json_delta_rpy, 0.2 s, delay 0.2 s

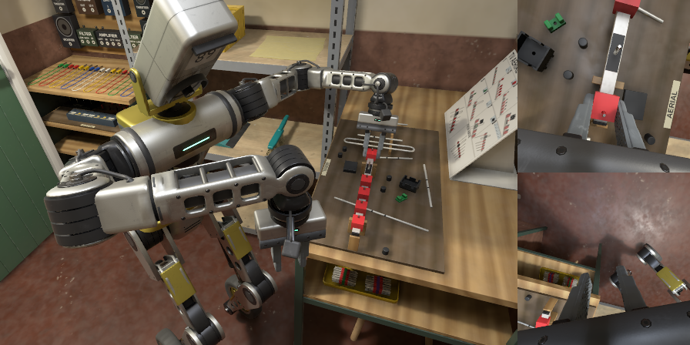R 455 -50 1011, 0 0 -100, -54 -84 0, 35. L 293 490 894, 16 -31 -94, -89 -45 0, 28. Base. Camera 743 -359 1547, -60 52 -61, 68 73 -5

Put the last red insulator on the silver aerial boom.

{"left": {"grip": 0.39}}
